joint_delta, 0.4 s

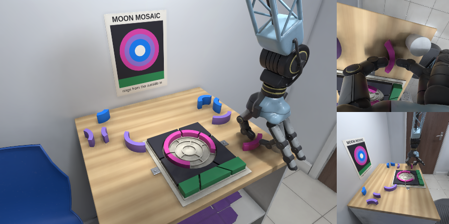R joints -11 52 -41 121 68 34 79, 557 -215 26, 1 0 -100, -94 -34 -1, 17, tips 0 -23 159, 30 121 160, 0 17 160, -30 125 157. Torso joints 529. Base. Camera 161 209 470, 80 -25 -55, -30 -95 -1

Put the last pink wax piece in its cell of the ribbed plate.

R502502504500505497496487t500506499i500504497m500492500r500501500
